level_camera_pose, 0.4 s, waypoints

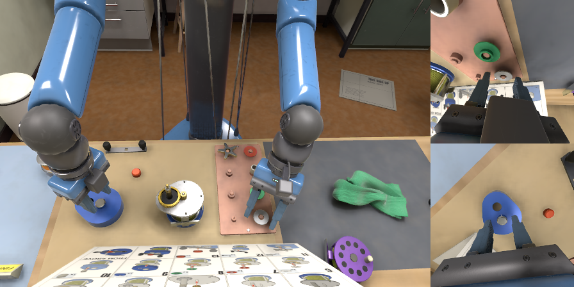R -229 541 264, 0 100 0, 39 0 92, 38. L 127 569 241, -23 87 -44, 89 0 -46, 48. Base. Camera 600, 4 79 61, 100 -4 0
R443635316500600500539500592038 L532642310477587456589500454048 B500500500

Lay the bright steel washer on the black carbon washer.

L532642310477587456589500454033
